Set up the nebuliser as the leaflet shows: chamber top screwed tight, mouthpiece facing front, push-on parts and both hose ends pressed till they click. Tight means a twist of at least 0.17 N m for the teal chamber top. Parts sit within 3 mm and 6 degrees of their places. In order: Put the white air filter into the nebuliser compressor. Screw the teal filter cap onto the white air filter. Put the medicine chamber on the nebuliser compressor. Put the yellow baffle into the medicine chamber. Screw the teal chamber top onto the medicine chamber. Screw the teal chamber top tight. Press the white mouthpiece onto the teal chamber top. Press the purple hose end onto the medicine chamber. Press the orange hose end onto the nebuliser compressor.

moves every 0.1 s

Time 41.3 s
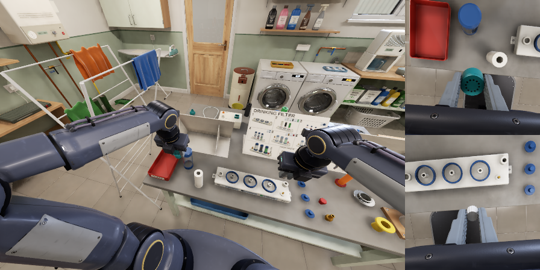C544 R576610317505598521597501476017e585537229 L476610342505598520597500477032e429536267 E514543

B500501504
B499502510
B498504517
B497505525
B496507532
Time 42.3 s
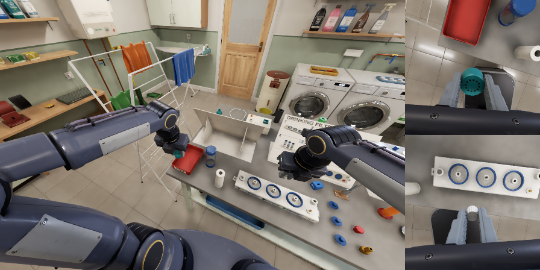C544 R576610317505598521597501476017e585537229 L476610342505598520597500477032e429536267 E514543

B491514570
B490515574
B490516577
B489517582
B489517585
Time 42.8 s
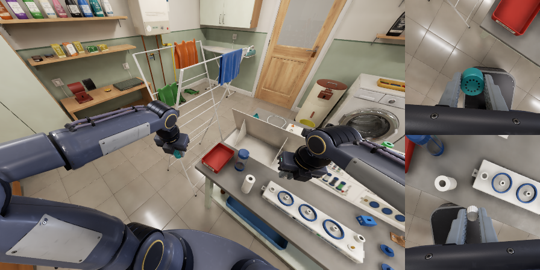C544 R576610317505598521597501476017e585537229 L476610342505598520597500477032e429536267 E514543

B488518587
B488518588
B488518588
B488518588
B488518586
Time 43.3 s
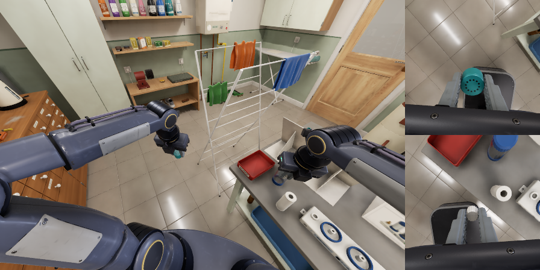C544 R576610317505598521597500476017e585537229 L476610342505598520597500477032e429536267 E514543

B488518586
B489517583
B489517582
B490516579
B490515574
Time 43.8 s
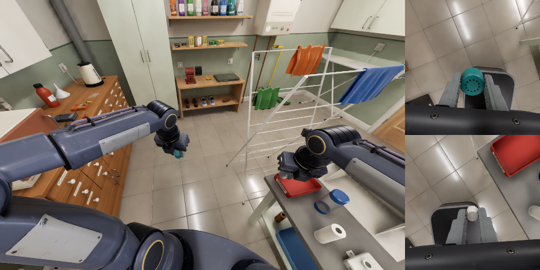C544 R576610317505598521597500476017e585537229 L476610342505598520597500477032e429536267 E514543

B491514571
B492513563
B492512559
B493511554
B494510548
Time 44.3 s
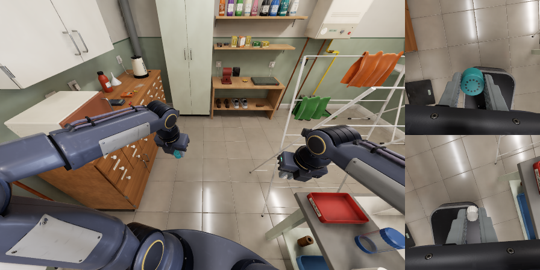C544 R576610317505598521597500476017e585537229 L476610342505598520597500477032e429536267 E514543

B495509541
B496508535
B497506527
B498504519
B498502512
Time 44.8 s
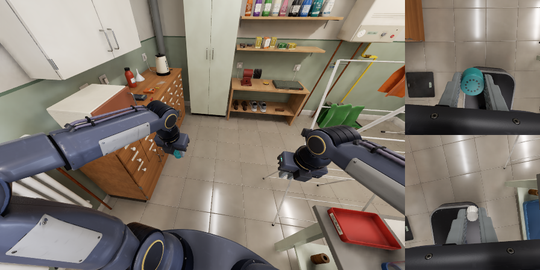C544 R576610317505598521597500476017e585537229 L476610342505598520597500477032e429536267 E514543

hold
B503500501
B509501500
B515501501
B520501501
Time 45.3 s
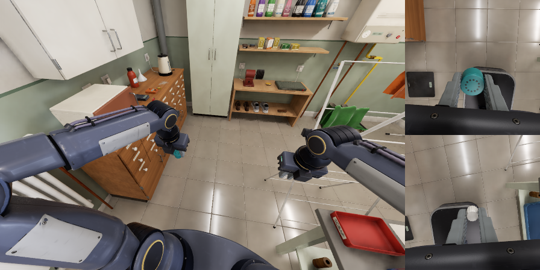C544 R576609318505598521597501476017e585537230 L476610342505598521597500477032e429536268 E514543

B526501501
B531501502
R500500500 B537501502
B542501503
B548502503
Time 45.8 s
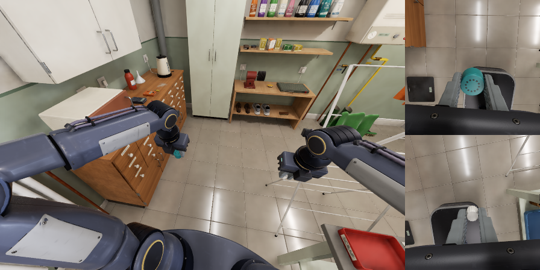C544 R576610318505598521597501476017e585537230 L476610342505598521597500477032e429536268 E514543

B552502503
B556502503
B560502504
B564503504
B567503504
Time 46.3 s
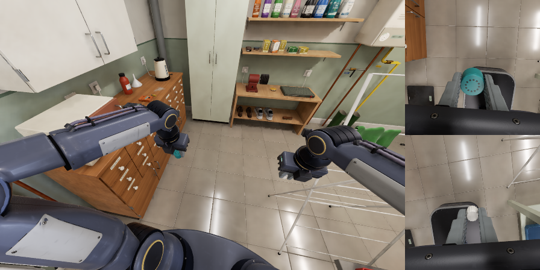C544 R576609318505598521597501476017e585537230 L476609342505598521597500477032e429536268 E514543

B568503504
B573503504
B575503505
B575503505
B576503505
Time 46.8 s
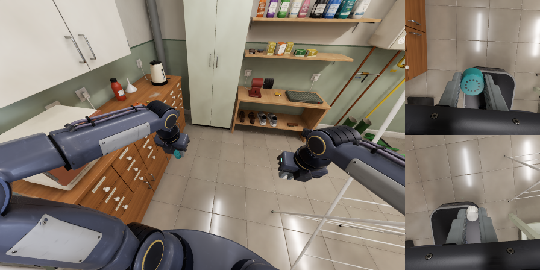C544 R576610317505598521597501476017e585537229 L476610342505598520597500477032e429536267 E514543

B577503504
B578503504
B578503505
B577503505
B575503505
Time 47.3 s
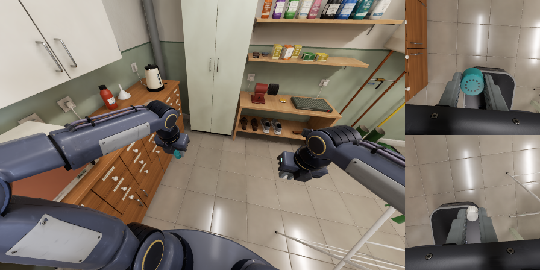C544 R576610317505598521597501476017e585537229 L476610342505598520597500477032e429536267 E514543

B574503504
B571503504
B570503504
B567503504
B563503504
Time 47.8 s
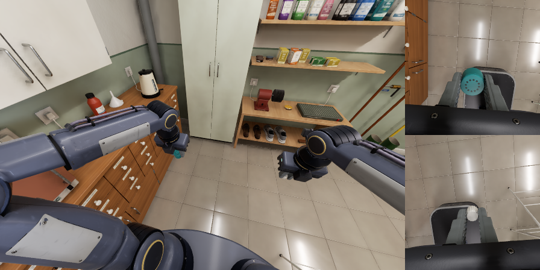C544 R576610317505598521597501476017e585537229 L476610342505598520597500477032e429536267 E514543

B560503504
B556502504
B552502503
B546502503
B542502502
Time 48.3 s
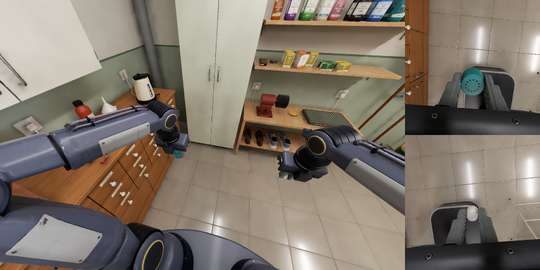C544 R576610317505598521597501476017e585537229 L476610342505598520597500477032e429536267 E514543

B537501502
B531501502
B525501502
B520501501
B515500501
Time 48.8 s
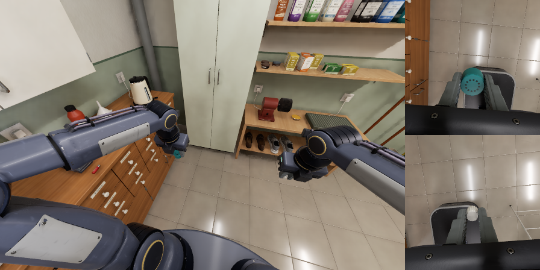C544 R576610317505598521597501476017e585537229 L476610341505598520597500477032e429536267 E514543

B509500501
B504500500
B503500498
B505500497
B509500495
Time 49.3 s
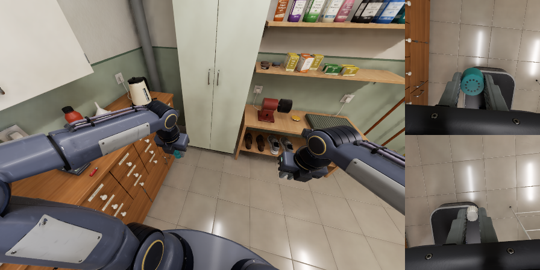C544 R576609317505598521597501476017e585537230 L476610342505598521597500477032e429536267 E514543

B513500492
B516500490
B519500488
B523500486
B528499483
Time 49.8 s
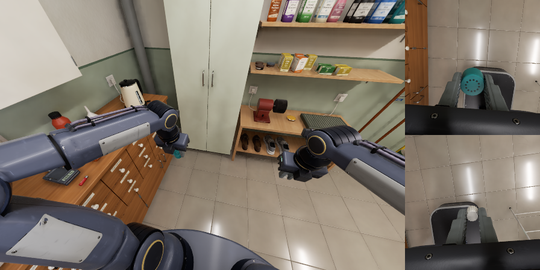C544 R576609318505598521597501476017e585537230 L476610342505598521597500477032e429536268 E514543

B531499482
B533499480
B536500478
B540499475
B544499473
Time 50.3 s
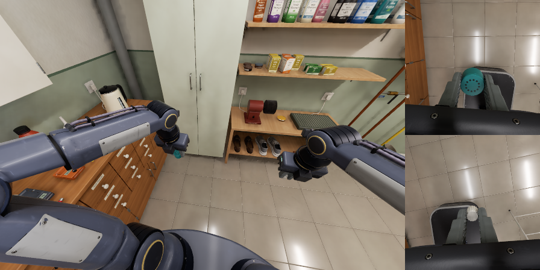C544 R576609318505598521597501476017e585537230 L476610342505598521597500477032e429536268 E514543

B547498472
B550499470
B552498468
B554498467
B556498466
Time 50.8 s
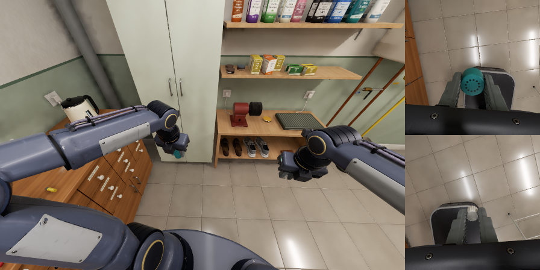C544 R576610317505598521597501476017e585537229 L476610342505598520597500477032e429536267 E514543

B559498464
B562498462
B565498461
B566498460
B568497459
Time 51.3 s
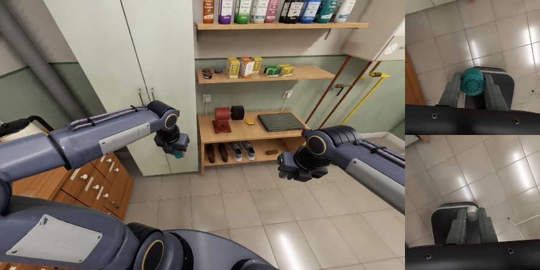C544 R576610317505598521597500476017e585537229 L476610342505598520597500477032e429536267 E514543

B569497458
B573497456
B574497455
B574497455
B575497455
